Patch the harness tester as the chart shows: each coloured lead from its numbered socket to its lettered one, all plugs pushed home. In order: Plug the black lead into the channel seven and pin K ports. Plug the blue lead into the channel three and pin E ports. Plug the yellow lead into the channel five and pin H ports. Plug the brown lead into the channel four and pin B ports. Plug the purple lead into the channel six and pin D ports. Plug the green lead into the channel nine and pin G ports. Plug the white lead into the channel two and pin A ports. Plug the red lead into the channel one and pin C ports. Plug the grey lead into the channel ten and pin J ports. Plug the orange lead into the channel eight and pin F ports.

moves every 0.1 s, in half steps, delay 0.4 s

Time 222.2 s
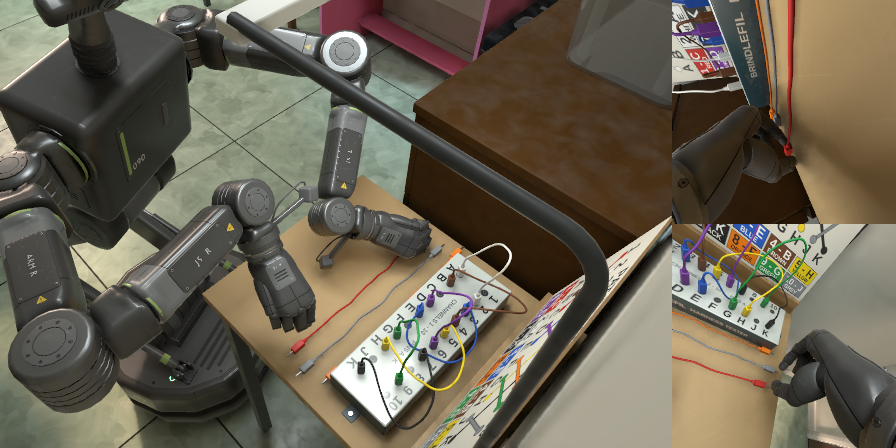C552 R486696358500600500557500418009t515530624i515563626m507544574r490540566l479539560e423646317 L543720419552553567424493565008t516469624i515435626m506456574r490460566l478461560e506654472

Lt499501500i500502499
Lt501494498i501509497m500500499r500500499l501500499
Lt502486495i503516494m500500497r500500497l501500497
L497496503497500503500t503481493i504520492
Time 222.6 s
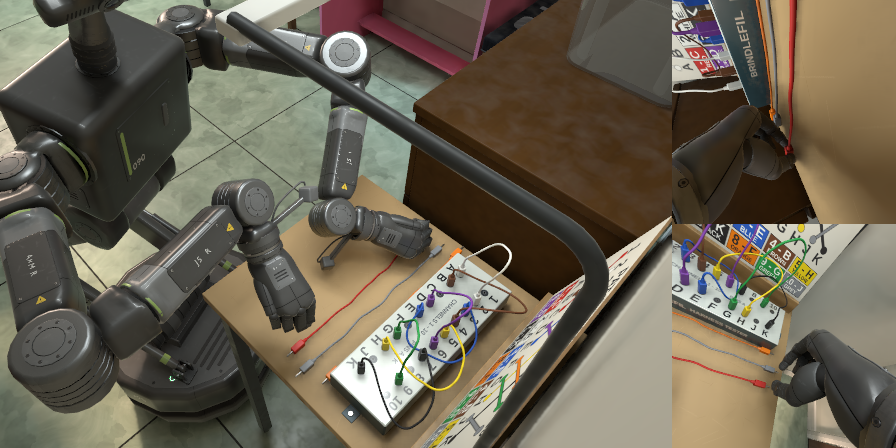C552 R486696358500600500557500418009t515530624i515563626m507544574r490540566l479539560e423646317 L544720419552553567423494564002t515465624i515440626m506456574r490460566l478461560e506654472

L495486503492500509500m500500497r500500497l501500497
L492474501483500515500m500500497r500500497l501499497e506476528
L492462501475498518500t502486495i500517493m500500497
L490460500469494519500t502492497i499511496m500500497r500500497l500500498
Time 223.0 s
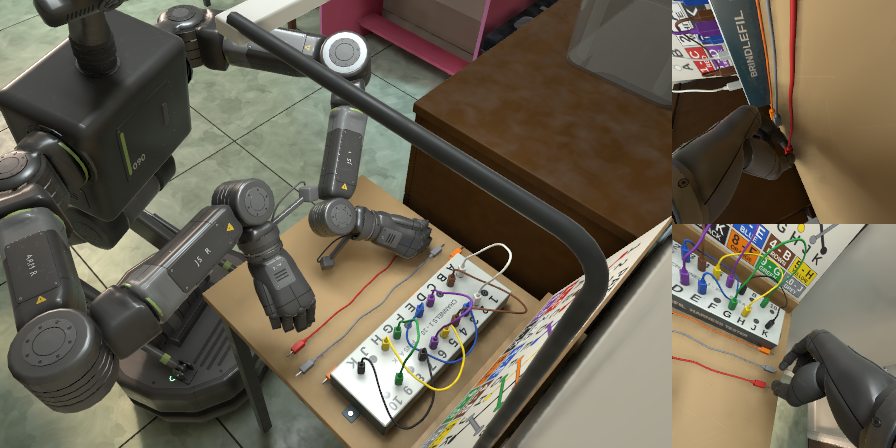C552 R486696358500600500557500418009t515530624i515563626m507544574r490540566l479539560e423646317 L544720419551553567423494564000t515464624i516442625m506456572r490460564l479461558e506654472

L490470500468490518500t502494498i499508497m500500497l500500498
L491480498467488515500t502493498m500500497r500499497l500500498
L494484498467488515500t502492498m500500497l500499498
L491486498466488513500m500500497r500499498
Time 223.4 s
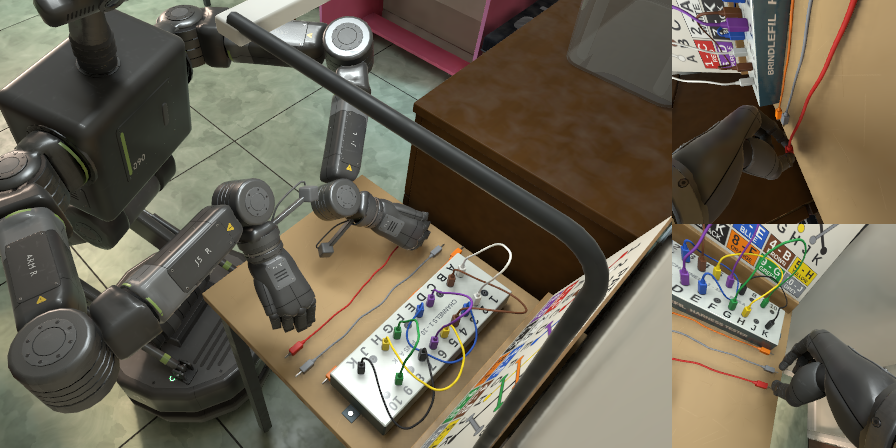C552 R486696358500600500557500418009t515530624i515563626m507544574r490540566l479539560e423646317 L542715419545567560423494564000t515464624i516442625m506456568r490460561l479460554e507650477

R499498502 L491486498466488513500e501504537
L491486498466486513500m500499498r500499499l500499499e501504537
L493486499467486515500e499506536
R499500502497498503500 L491488498465488515500
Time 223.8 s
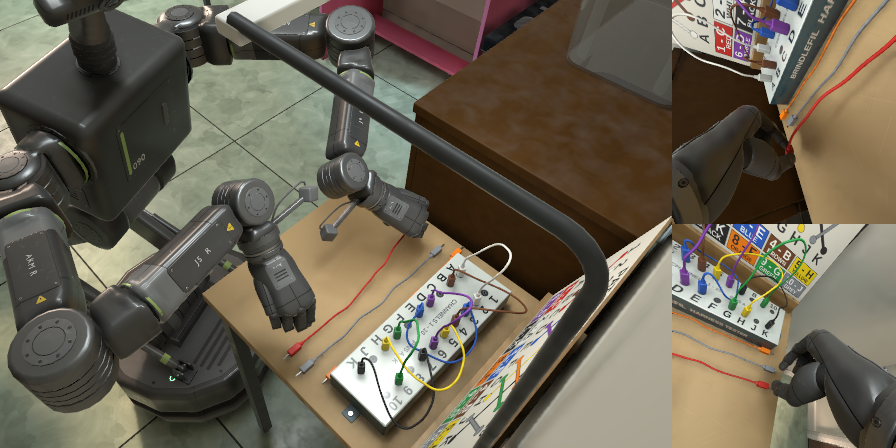C552 R486696358500600500557500418009t515530624i515563626m507544574r490540566l479539560e423646317 L540712417532583545419499558001t516465624i516442625m506456565r490459558l479460552e508649486

R500502503494496508500 L491486498465488515500r499499499l500499500
R501508506489496514500e526488516 L490490500466488513500
R502510504484494523500e538470529 L492488501467486515500
R503512505480494528500e543462533 L490490500467486515500
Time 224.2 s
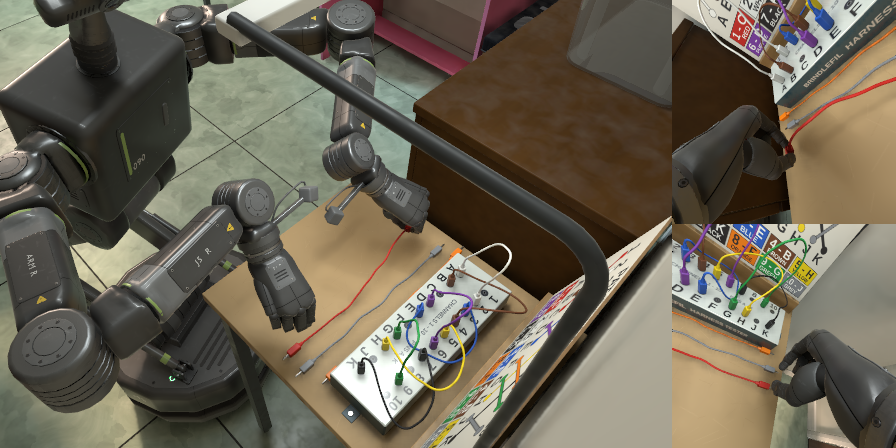C552 R486696358500600500557500418009t515530624i515563626m507544574r490540566l479539560e423646317 L538710416520595526413504550001t516465624i516442625m506455562r490458557l478459551e508651493

R503514505479492529500e547462541 L493488499466488513500
R502516507477492528500e547464543 L490490500466488513500
R502514504479492526500e545466547 L490488500466488513500
R502516504479492526500e545466552 L488490498467488515500
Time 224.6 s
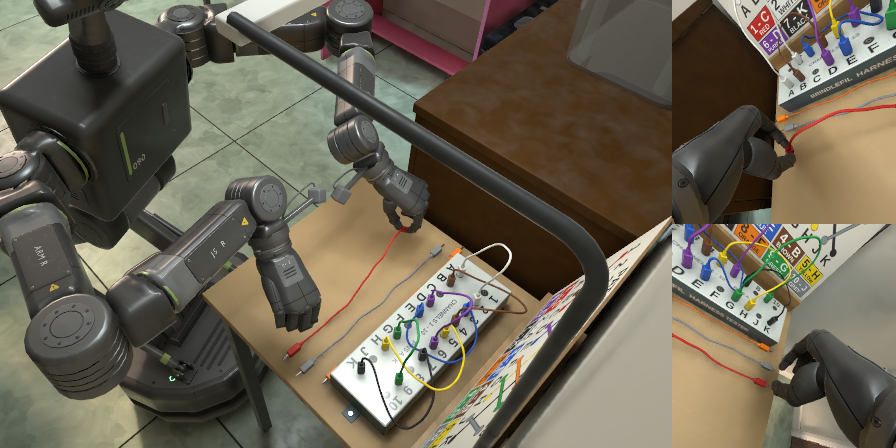C552 R486698358488599491560500420009t515530624i515563626m507544574r490540566l479539560e427643320 L536708415508600504409506540001t516465624i516442625m506455562r490457556l478458551e508654502

R502516504477492528500e544470554 L491490498466486513500
R501516506479492529500e546476561 L490492500465486515500
R501516506479494529500e543480561 L488492498466488513500
R502516504477494528500e542492560 L491490498470490512500
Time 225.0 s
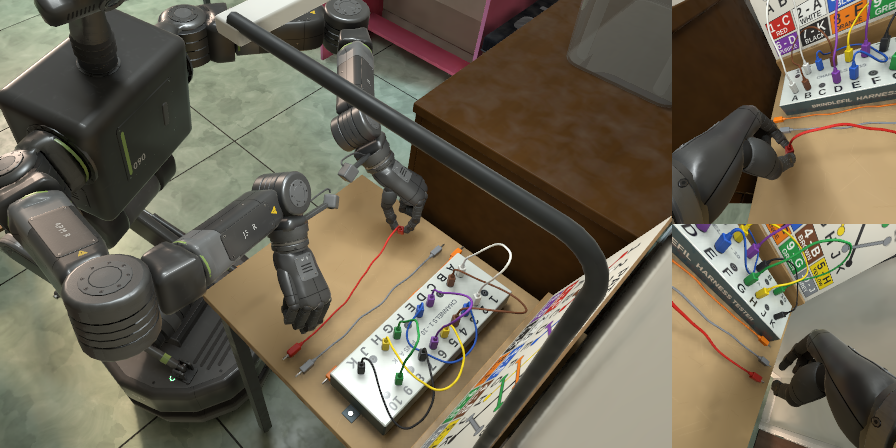C552 R486701359469592475564501423009t515530624i515563626m507544574r490540566l479539560e437636328 L534707414499598480405505531001t516465624i516442625m507455562r490457556l478458551e506657510

R500518503479492526500e540508556 L491494498477492509500
R500518503480492528500 L494494498485494506500
R500520503480492528500
R500518503481492526500
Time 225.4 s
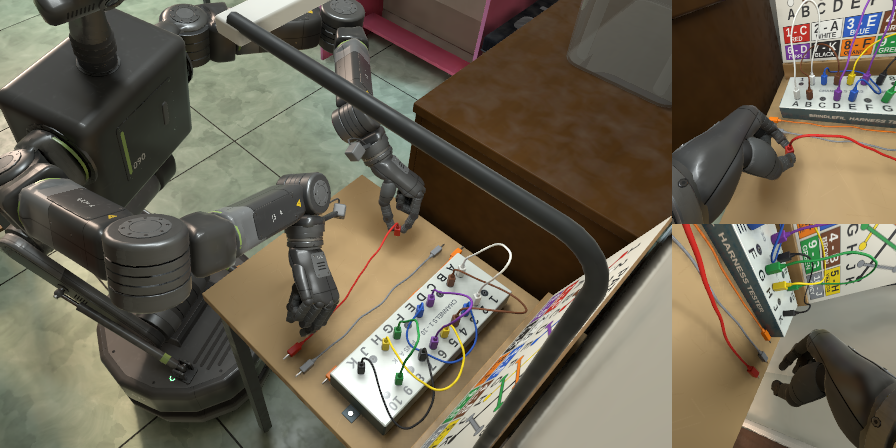C552 R486705359453579460567503426009t515530624i515563626m507544574r490540566l479539560e446630340 L532705412493590457402502521001t516465624i516442625m506455562r490457556l478458551e503662517

R499512502485494519500 L498496499500500500500
R497506500491496511500
hold
hold
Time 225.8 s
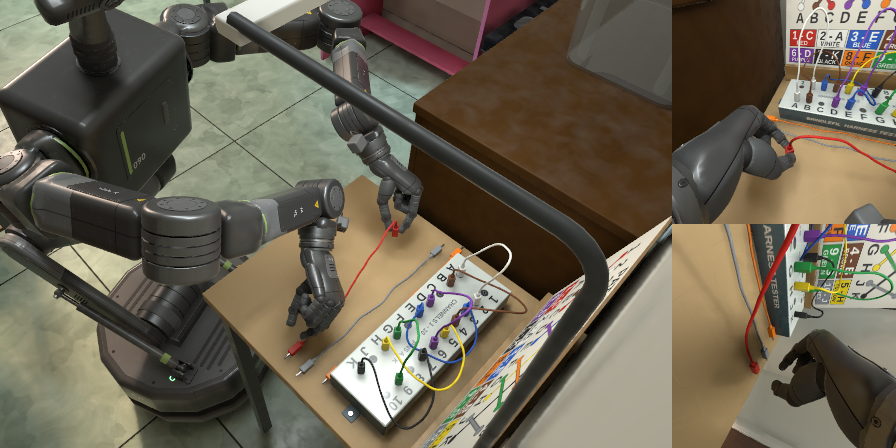C552 R486708359442561447571506429009t515530624i515563626m507544574r490540566l479539560e453633350 L531704412491585449402500518001t516465624i516442625m507455562r490457556l478458551e502664520

hold
hold
hold
R497498497 L497498497
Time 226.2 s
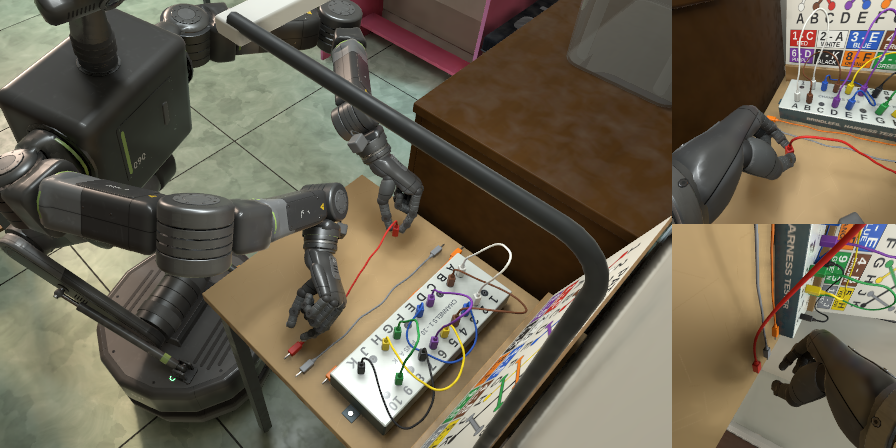C552 R486709359439554442572507431009t515530624i515563626m507544574r490540566l479539560e456636355 L531704412491585449402500517001t516465624i516442625m506455562r490457556l478458551e502664520

Lt500491497
R497500497 L497498497
R497500497
hold
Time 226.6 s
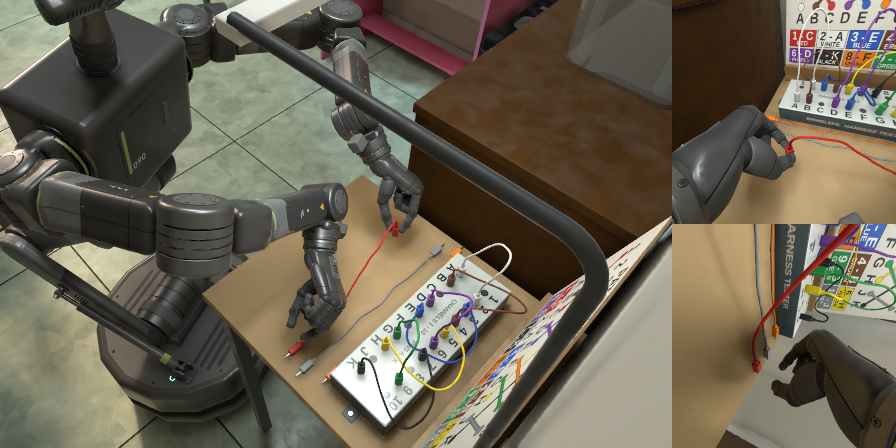C552 R486709359439554442572507431009t515530624i515563626m507544574r490540566l479539560e456636355 L531704412491585449402500518001t516465624i516442625m507455562r490457556l478458551e502664520

hold
R495510493500504500500
R492522488500506500500
R492532491
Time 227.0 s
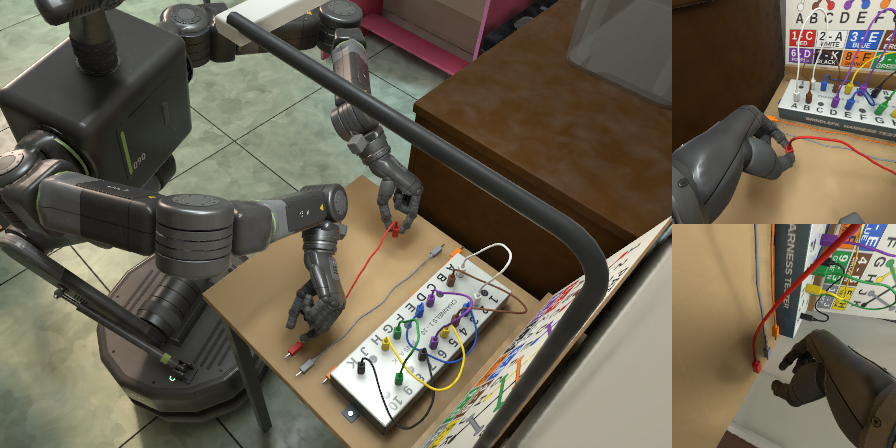C552 R486710359439554442572507431009t515530624i515563626m507544574r490540566l479539560e456636354 L531704411491585449402500518001t516464624i516442625m506455562r490457556l478458551e502664520

R495532496
R497530500
R497524500
R495516503498498499500
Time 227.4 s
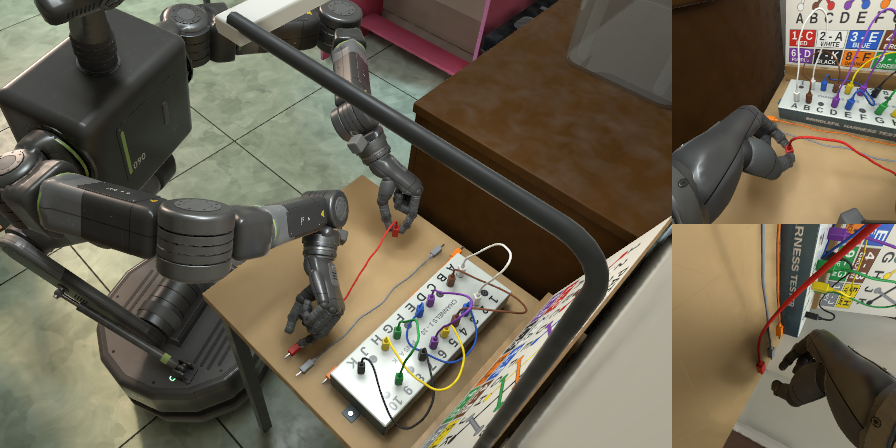C552 R485713357437554444570507429009t515530624i515563626m507544574r490540566l479539560e456637354 L531704411491585449402500518001t515464624i516442625m507455562r490457556l478458551e502664520

R489510507498496499500
R488506508500494500500
R491506505500494500500
R496502502500496500500
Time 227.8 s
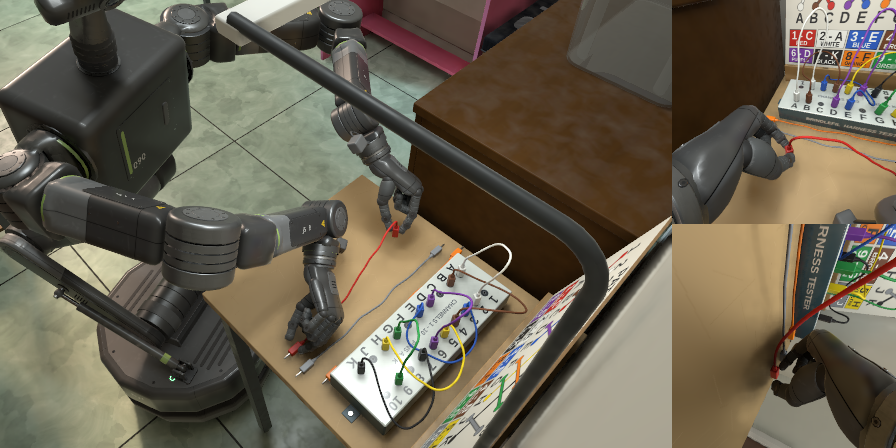C552 R485719358437554444570507429009t515530624i515563626m507544574r490540566l479539560e457642354 L531704411491585449402500518001t515464624i516442625m507455562r490457556l478458551e502664520

R497500500
hold
hold
Rt500504500i501494500
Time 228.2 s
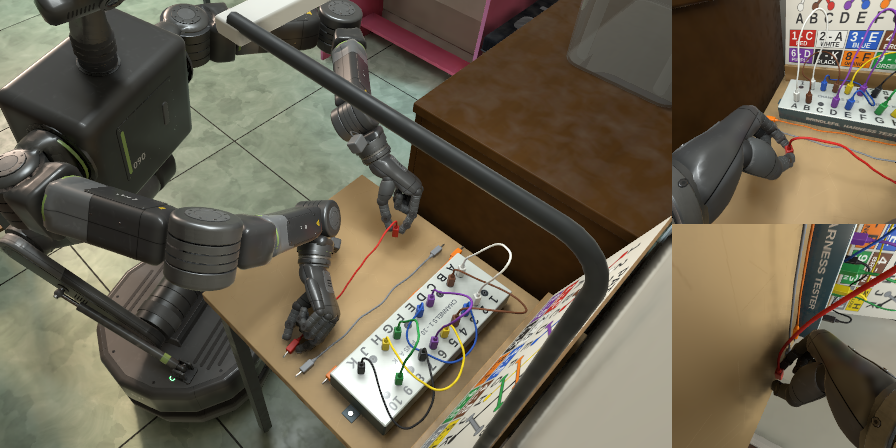C552 R484720359440553441573506432009t515530624i515563626m507544574r490540566l479539560e457643355 L531704411491585449402500518001t515464624i516442625m507455562r490457556l478458551e502664520

R497500500500502500500e502496504
Rt500504500i501493499
R497500500t500504500i501492499
Rt500504500i501492499
Rt500503499i501494498
Rt501510496i502488495m500500498r500500498l500501498
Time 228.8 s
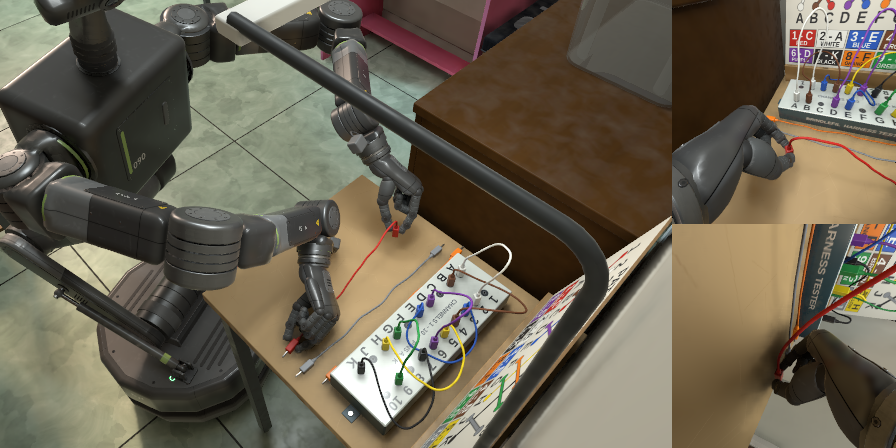C552 R484720359439553441573506432005t515533624i515561626m507544574r490540566l479539560e457643355 L531704411491585449402500518001t515464624i516442625m507455562r490457556l478458551e502664519

R497498500503500500500t502518493i504481492m500500497r500500497l501500497
R497490500507500495500t502519493i504480492m500500497l501501497
R499478504514500489500m500500497r500500497l501501497
R504466508521502481500i501480491m500500497r500500497 L502494494500498500500
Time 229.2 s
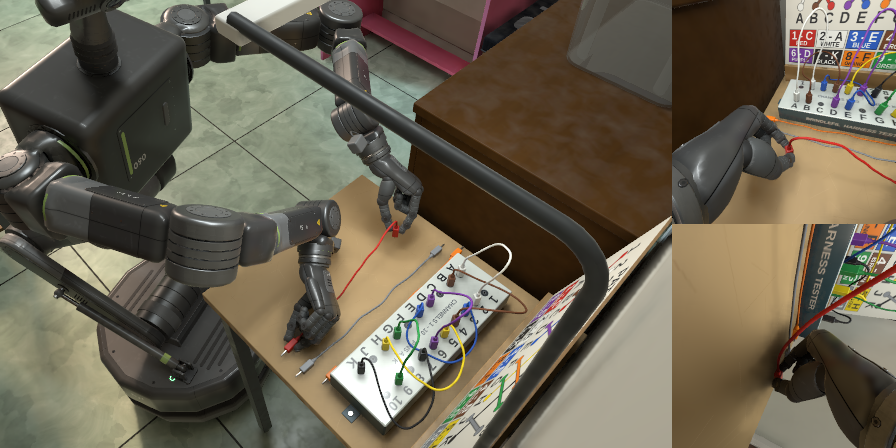C552 R484720359439553441572506431002t515534625i516558627m507544574r490540566l479539560e458643356 L531704411491585449402500518001t515464624i516442625m507455562r490457556l478458551e502664520

R508456506523506475500t504515495i498483493m500500497l500500498 L506488492500496500500
R516454505521510471500t505508497i494489495m500500497r500500497l500500498 L514480489500492500500
R525460505518512468500t508506498i493491496m500500497l500500498 L520478488500490500500
R532464505517514467500t508507498i497491496m500500497r500501497l500501498 L521476486500488500500
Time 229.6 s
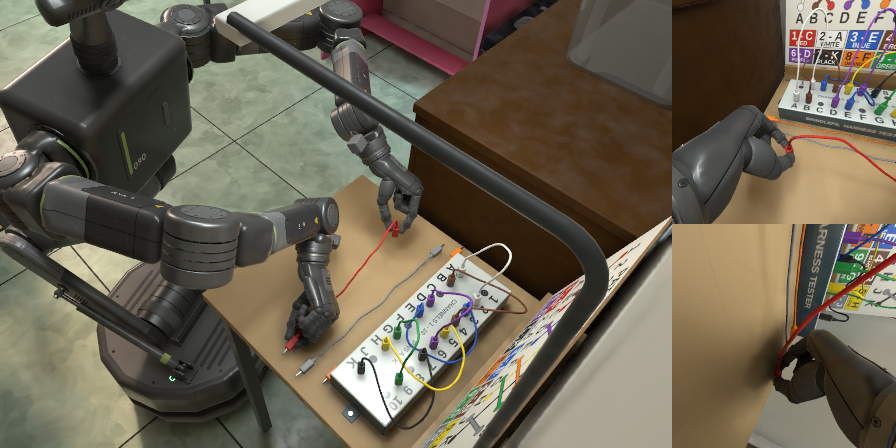C552 R484719359441558443573507432000t514536623i521556626m507544571r490540563l479540556e456640353 L531704411491585449402500518001t515464624i516442625m507455562r490457556l478458551e502664520

R535466505517516467500i500492498m500500497l500501498e484480485 L520478485501488498500t502492498i501508498
R533464504517516467500t501510497i501493498m500500497 L521476484501488498500
R532464505517516467500m500501498r500501499l500501499 L521474484500488500500
R530466504517516467500 L521476486500488500500
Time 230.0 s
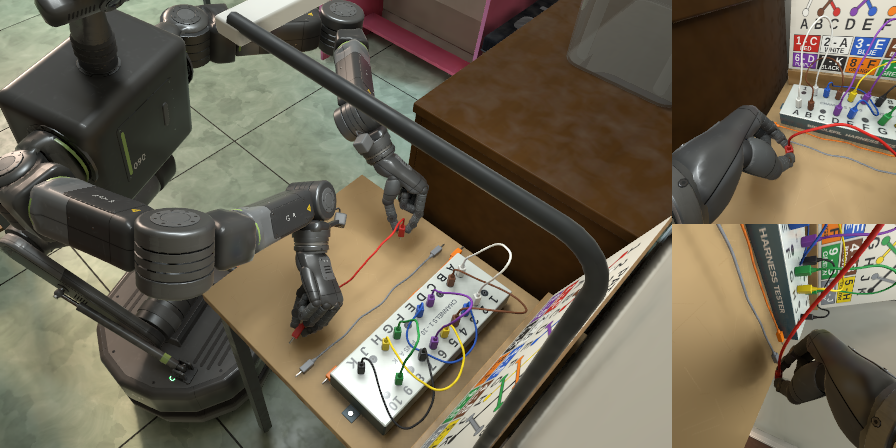C552 R488711361452576456570503428001t515535624i517556625m507544567r490540559l479540554e451634346 L534701409493585448401500513001t515464624i516442625m507455562r490457556l478458551e503663517

R532466505515516466500t499508498i501491497m500501499r499501499 L521476486500488500500e509484474
R532468505515514466500 L521476486501488498500
R531468507517514467500 L523474485500488497500
R529468506517514467500 L521474484498490499500
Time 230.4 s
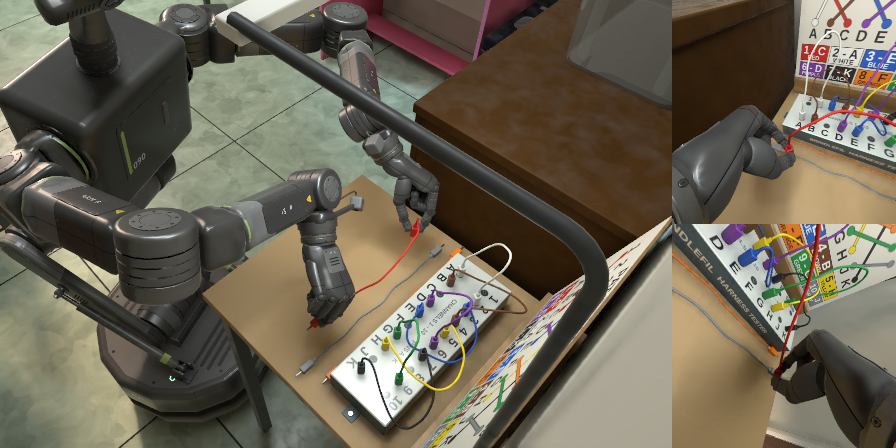C552 R496705363467590470561496421001t519535624i516557626m507544563r490541557l478541552e448630343 L539697406497585448400500504001t516464624i516442626m507455562r490457556l478458551e505662511

R531468507517514467500 L520476485500490500500
R531468507517516467500 L521476486500488500500
R530468504517516467500e492494494 L521476486500488500500
R531470507517516467500 L521476486500488500500
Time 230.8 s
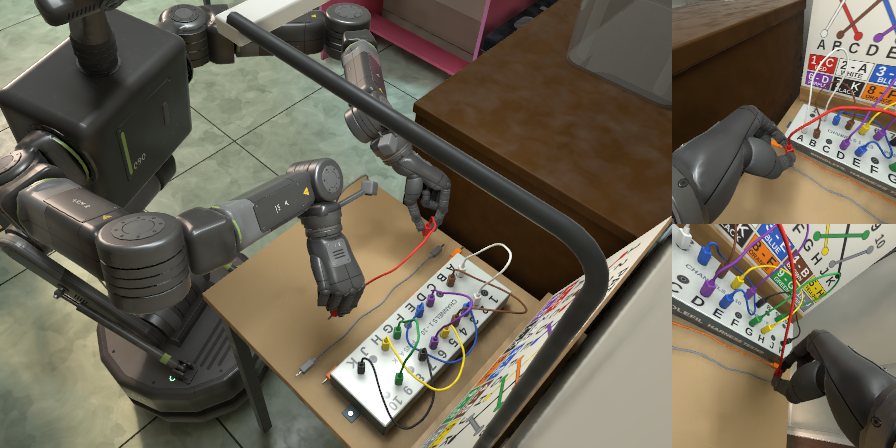C552 R503699365487598484550492414002t517535624i516557626m507545563r490542556l478542551e445629339 L545692404502585448400500496001t516464624i516442626m507455562r490457556l478458551e507659506

R531468507515514466500 L521476486501488498500
R531470507517514467500 L520476485501488498500
R531470507517516467500 L523476485500488500500
R529470508517516467500 L524476483498490499500
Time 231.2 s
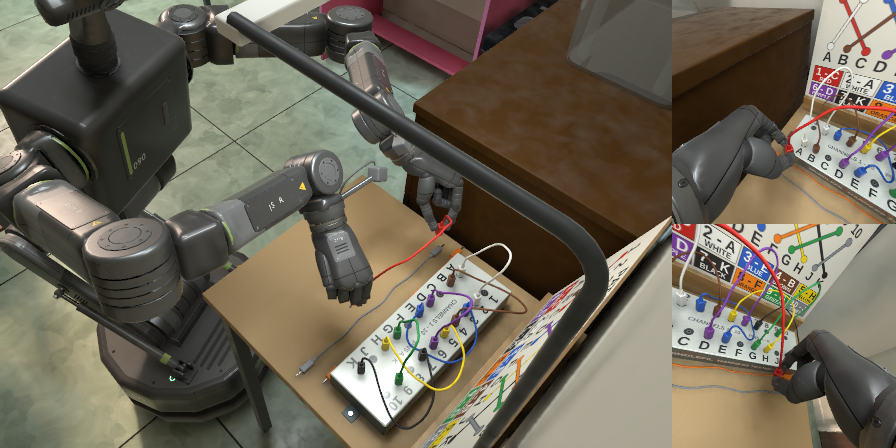C552 R511693366509599496539492408002t517535624i516557626m507545563r490542556l478542551e443628337 L549688400506585448401500488001t516464624i516442626m507455562r490457556l478458551e508657500

R529472508515514469500t499508498r500501499 L526480480498490499500
R523476506511512473500 L541490466500492500500e500488446
R517484504508508481500 L556506450e497494428
R507490503506504489500 L560528446501498498500t500491497i502510496e492508421
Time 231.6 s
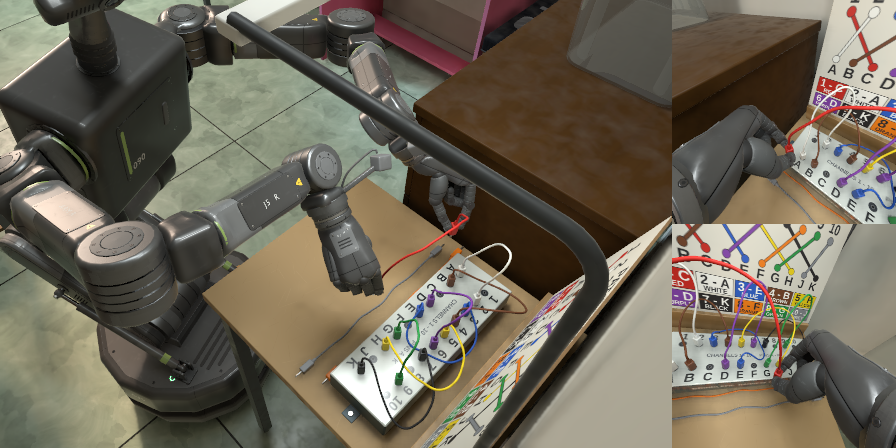C552 R518687368529595504529495404002t517535624i516557626m507545563r490542556l478542551e441629335 L554684398510586449402500481001t516464624i516442626m507455562r490457556l478458551e508654494

R502494501 L553546450t500489497i502512496e488520426
L535562467t500487496i502513495e489530447
L518570481t501486495i503517494e491536467
L503562490498500499500t501484494i503519493e494534482
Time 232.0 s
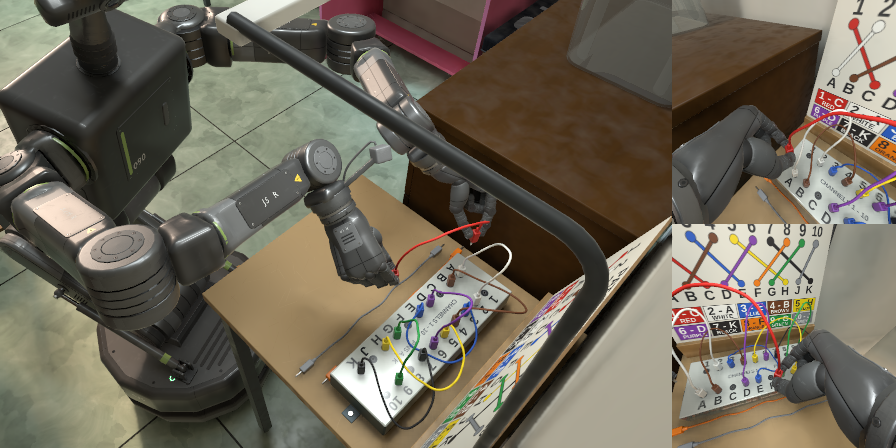C552 R525682370550586509518499402002t516535624i516557626m507545563r490543556l478542551e442630335 L563682391513585450403499475001t516464624i516442626m507455562r490457556l478458551e508652483

L495546491t501486495i503517494e494526488
L488526490t500492497i502511496r500499499
L486516489t500492498i502510497
L491504492
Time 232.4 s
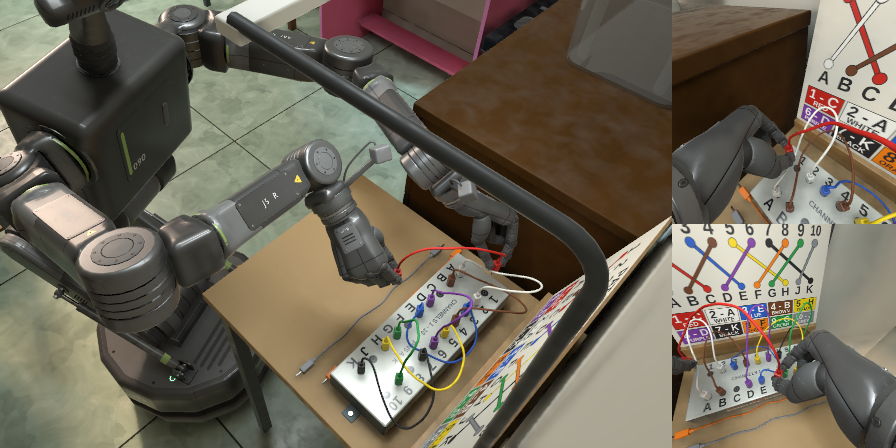C552 R525681370552585510517501402002t516535624i516557626m507545563r490543556l478542551e442630335 L572694383513586450403500474000t516464624i516442626m507455562r490457556l478458551e506657472

L496500499
hold
hold
hold
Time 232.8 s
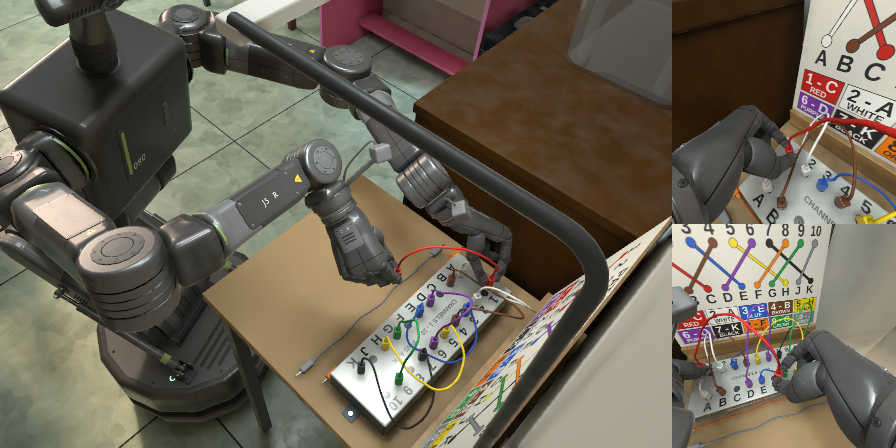C552 R525681370552585510517501402002t516535624i516557626m507545563r490543556l478542551e442630335 L570701380513585450403500474001t515464624i516442626m507455562r490457556l478458551e505661470

hold
hold
L497496503
R497498503
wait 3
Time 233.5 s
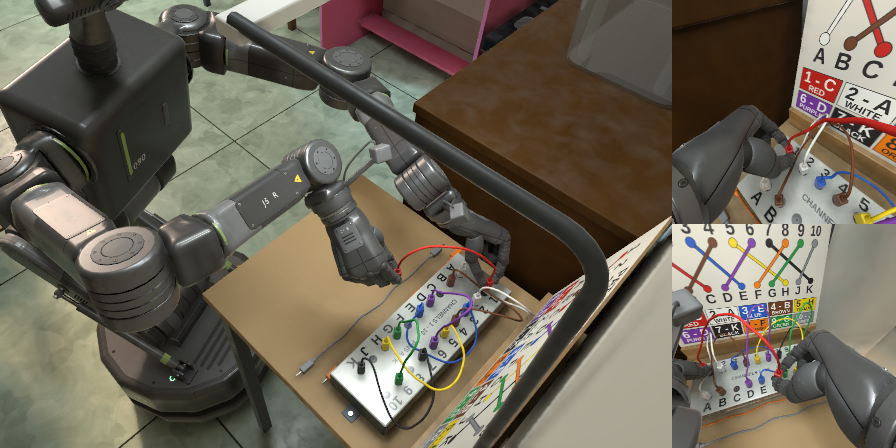C552 R525681370551585510517501402002t516535624i516557626m507545563r490543556l478542551e442630335 L570701380513585450403500474001t515464624i516442626m507455562r490457556l478458551e505661470

hold
L497498500
R499496502 L497502500
L497506500
L497510500
L497510500
hold
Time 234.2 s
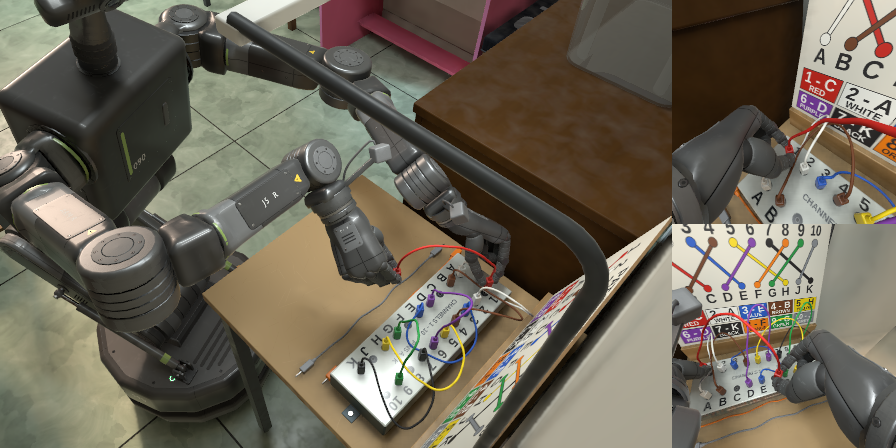C552 R525681370551585510517501402002t516535624i516557626m507545563r490543556l478542551e442630335 L570701380513585450403500474001t515464624i516442626m507455562r490457556l478458551e505661471

L499500502
hold
hold
hold
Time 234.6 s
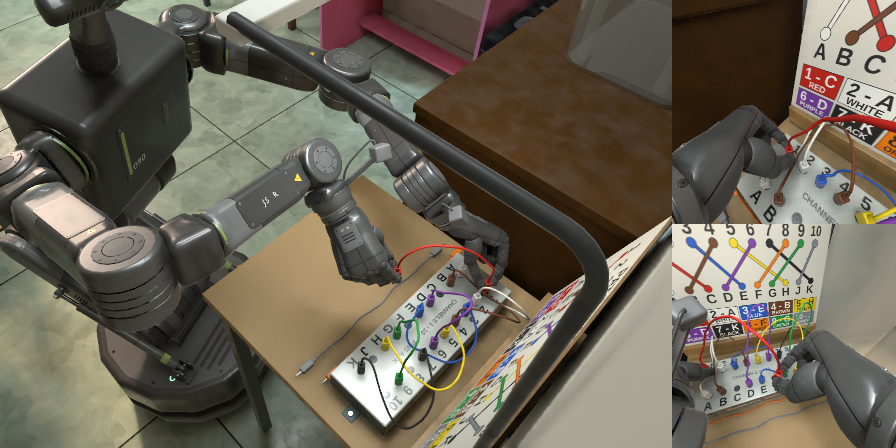C552 R525681370551585510517501402002t516535624i516557626m507545563r490543556l478542551e442630335 L570703380513585450403500474001t515464624i516442626m507455562r490457556l478458551e505662470

L499504502t501488496i501513495
L499510502i502514495
L497516503t502486495i503515494
L497516503t502484494i503518493
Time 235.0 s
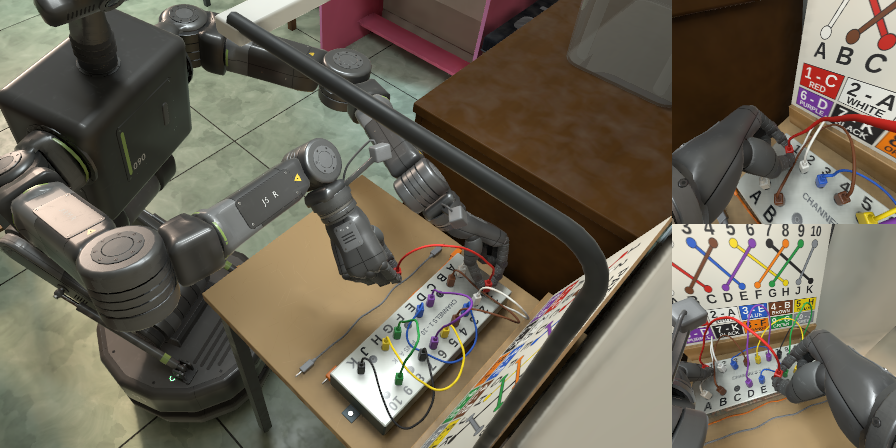C552 R525681370552585510517501402002t516535624i516557626m507545563r490543556l478542551e442630335 L570703380513585450403500474001t515464624i516442626m507455562r490457556l478458551e505662470

L500516503t502481493i503520492
L503516500t502479492i503523490
L500518497t502476491i504525489
L497516495t502474489i502527487
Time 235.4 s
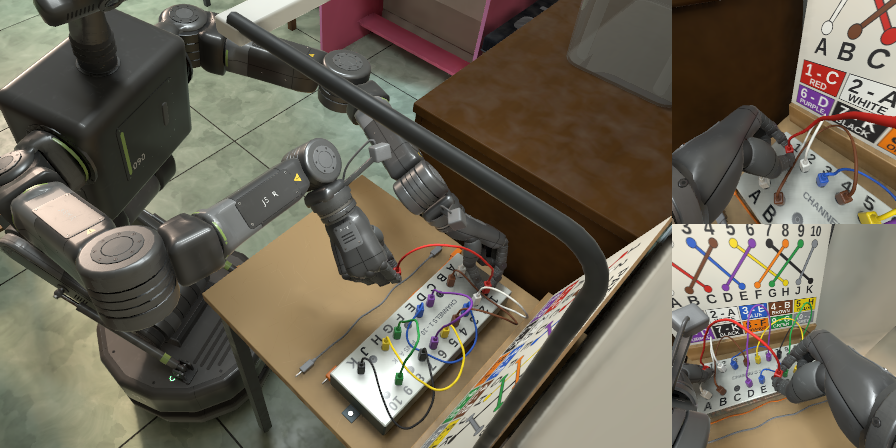C552 R525681370552585510517501402002t516535624i516557626m507545563r490543556l478542551e442630335 L570705380514585449403500474000t515464624i517443626m507455562r490457556l478458551e505663470

L494516498
R500498500
L495508503
L497504503
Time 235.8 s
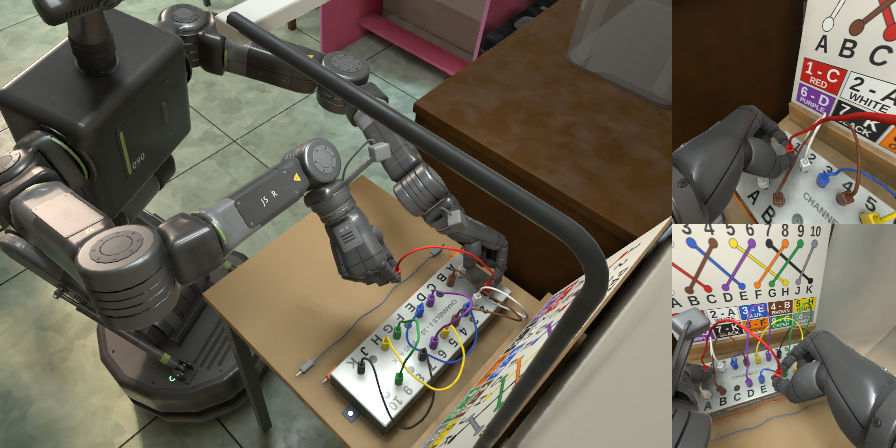C552 R525681370552585510517500402002t516535624i516557626m507545563r490543556l478542551e442630335 L570706380514585449403500474000t516464624i518443626m506455562r490457556l478458551e505664470

L499498502
L497492500
L497490500
Lt503477491i505524489
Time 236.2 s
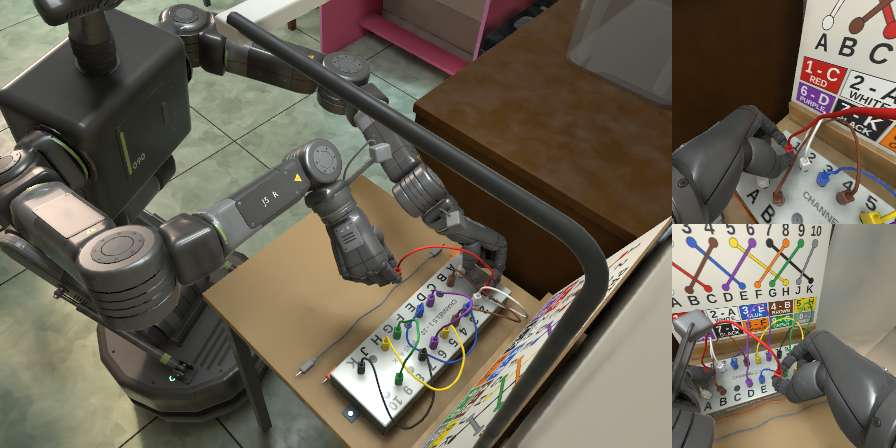C552 R525681370551585510517501402002t516535624i516557626m507545563r490543556l478542551e442630335 L570706380514585449403501474000t516463624i516443626m506455562r490457556l478458551e505664470

Lt502485495i503517494
Lt502482494i503519493
Lt502480492i504522491
L497498503t503475490i505526488
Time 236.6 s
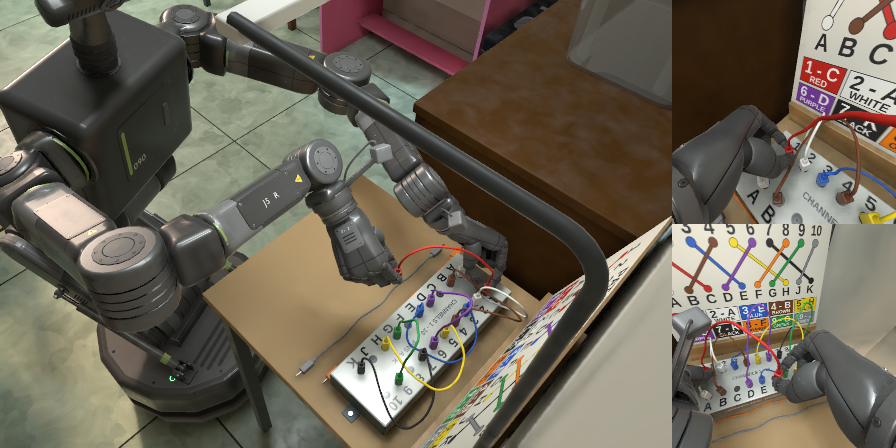C552 R526681370551585510517501402002t516535624i516557626m507545563r490543556l478542551e442630335 L570706380513585450403500474000t515464624i516443626m506455562r490457556l478458551e505664470

L499504502t504473488i506529486
L499510502
L499514502t503480493i504522491
Rt500509497i502491497 L499510502t502483494i503518493
L499502502t503480493i504521491
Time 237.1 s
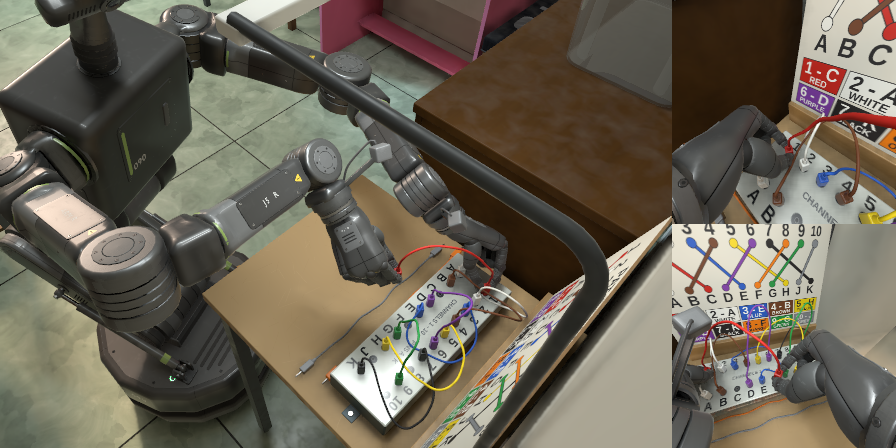C552 R525681370552585510517501402002t516535624i516557626m507545563r490543556l478542551e442630335 L570706380513585450403500474000t514464624i516443626m506455562r490457556l478458551e505664470

L499498502t503478491i505524489
Lt503475490i505526488
Lt504472488i506528486
hold
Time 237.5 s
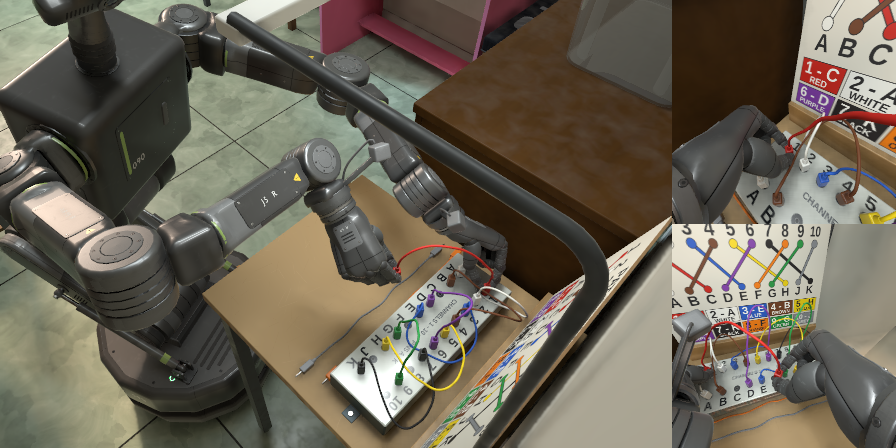C552 R525681370552585509517500402002t516535624i516557626m507545563r490543556l478542551e442630335 L570706380514585449403501475000t515464624i516443626m506455562r490457556l478458551e505665470

Lt503479492i504521491
Lt502487496i503514495
hold
Lt502488496i502513495m500500501r500500501
